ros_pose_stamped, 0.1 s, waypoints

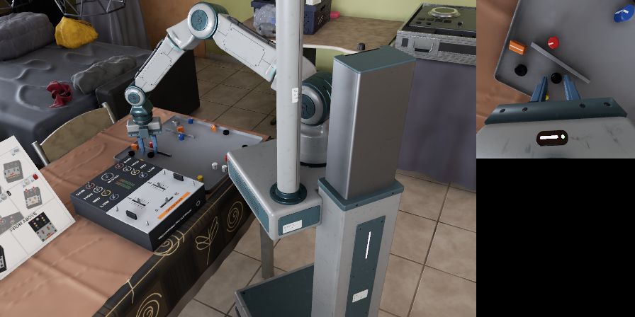R 518 392 37, 0 0 -100, -25 -97 0, 32. Base. Camera -800 528 842, 78 -28 -56, -37 -93 -6
pose: {position: {x: 0.5184, y: 0.3916, z: 0.0367}, orientation: {x: -0.992, y: 0.129, z: -0.001, w: 0.002}}
gripper: {position: 0.0325}
base: {forward: 0.0000, left: 0.0000, turn_left: 0.000}

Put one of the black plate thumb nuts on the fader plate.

pose: {position: {x: 0.5184, y: 0.3919, z: 0.0255}, orientation: {x: -0.992, y: 0.128, z: -0.002, w: -0.003}}
